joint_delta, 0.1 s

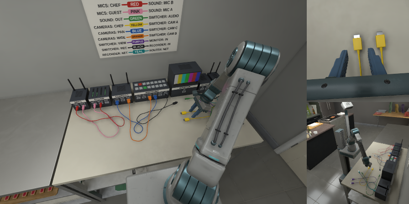R joints 43 41 8 106 18 50 -138, 459 -208 68, -1 41 -91, 100 -4 -2, 37. Torso joints 588. Base. Camera 1 134 738, 66 -13 -74, -20 -98 0

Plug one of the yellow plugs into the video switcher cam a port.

R481490479511521503459500
